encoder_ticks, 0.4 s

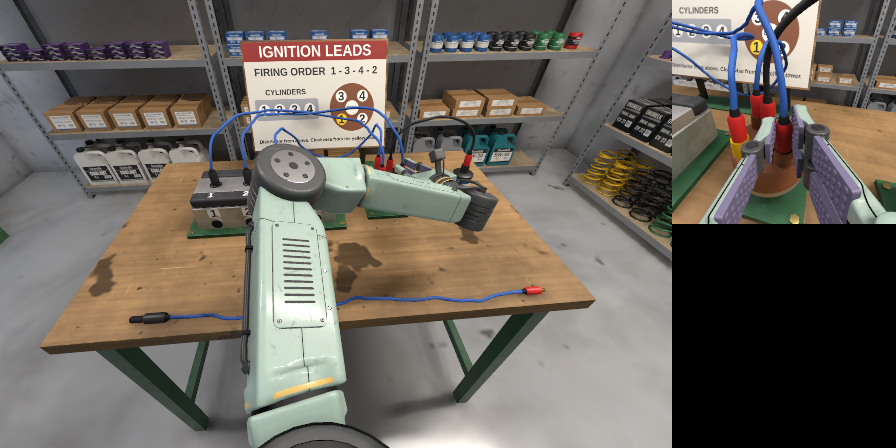R joints -10 106 107 100 152 95 -111, 870 -256 152, 95 23 -20, 23 -97 1, 16. Torso joints 603. Base. Head -6 42. Camera 239 -9 540, 74 -8 -66, -11 -99 0
1936,3258,3270,3189,3781,3123,782,16,603,0,0,2048,1979,2521

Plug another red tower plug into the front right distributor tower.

1937,3248,3274,3182,3779,3116,784,0,603,0,0,2048,1979,2521
